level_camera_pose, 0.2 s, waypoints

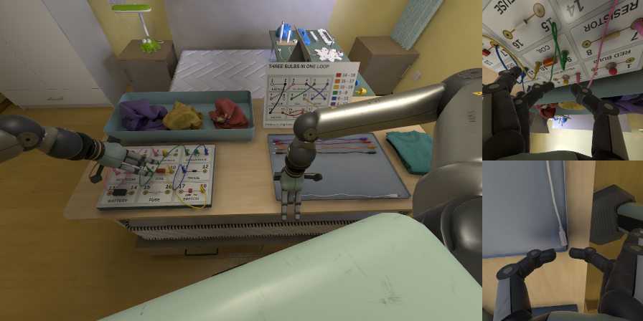R 164 639 310, 0 100 -4, 2 -4 -100, 18, tips 0 -19 129, 23 100 132, 0 17 131, -23 103 129. L -373 548 397, 26 87 41, -86 2 51, 25, tips 0 21 145, 23 -71 147, 0 -21 147, -23 -71 147. Base. Head -19 54. Camera 686, 0 81 58, 100 0 0
R541660327500600496502496400018t500500500i500500500m500500500r500500500 L407637349526587541414502551025t500500500i500500500m500500500r500500500 B500500500 E500500

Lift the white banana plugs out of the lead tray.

R540665326500600496519496402018i500503497 L407634349526587541414502551025m500500499
